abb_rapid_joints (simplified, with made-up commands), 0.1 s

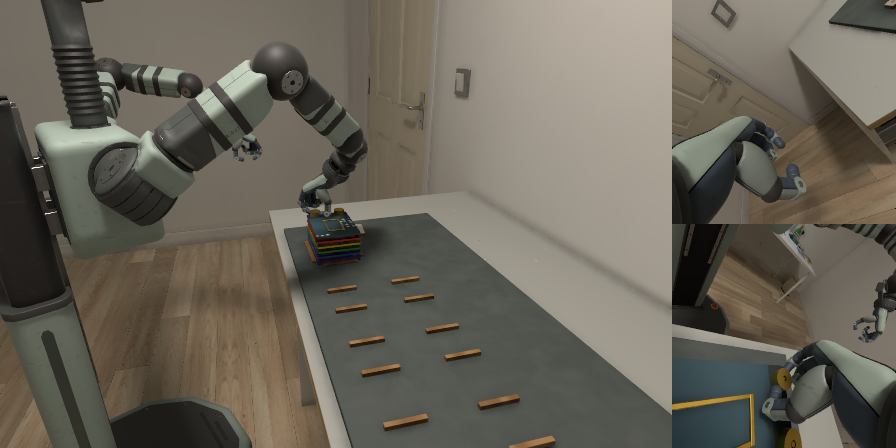R joints 132 17 13 91 -23 -54 -96, 477 -122 80, 1 0 -100, -38 93 0, 12, tips 15 22 91, 15 56 92, 5 37 62, -8 34 55. L joints 148 56 37 117 49 0 -44, 502 279 135, 0 0 -100, -99 17 0, 15, tips 14 -20 91, 14 -59 92, 5 -36 62, -8 -34 55. Torso joints 630. Base. Camera -69 -931 469, 55 74 -39, 79 -61 -2
T_ROB_R: MoveAbsJ [131.9,16.7,13.2,91.4,-22.7,-54.4,-95.8], v10, fine, tool0;
T_ROB_R: g_MoveTo 11.8;
T_ROB_R: Set_thumb [14.6,22.1,91.0];
T_ROB_R: Set_index [14.5,56.2,91.9];
T_ROB_R: Set_middle [5.5,36.8,62.1];
T_ROB_R: Set_ring [-8.4,33.8,55.1];
T_ROB_L: MoveAbsJ [148.5,56.0,37.3,116.7,49.0,0.4,-44.1], v10, fine, tool0;
T_ROB_L: g_MoveTo 15.4;
T_ROB_L: Set_thumb [13.7,-19.5,90.5];
T_ROB_L: Set_index [14.1,-58.8,91.7];
T_ROB_L: Set_middle [5.0,-36.4,62.3];
T_ROB_L: Set_ring [-8.1,-33.6,55.4];
Set_torso [629.8];
Set_base [0.0,0.0,0.0];

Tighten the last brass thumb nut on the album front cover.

T_ROB_R: MoveAbsJ [131.5,16.2,13.2,90.6,-23.4,-56.0,-96.8], v40, fine, tool0;
T_ROB_R: g_MoveTo 10.6;
T_ROB_R: Set_thumb [14.1,23.2,89.5];
T_ROB_R: Set_index [15.0,53.4,90.4];
T_ROB_R: Set_middle [5.5,36.6,61.5];
T_ROB_R: Set_ring [-8.4,33.8,54.1];
T_ROB_L: MoveAbsJ [148.6,56.1,37.3,116.9,49.1,0.4,-44.0], v10, fine, tool0;
T_ROB_L: Set_thumb [13.6,-19.5,90.5];
T_ROB_L: Set_middle [5.0,-36.4,62.0];
T_ROB_L: Set_ring [-8.1,-33.6,54.9];
Set_base [0.0,0.1,0.0];
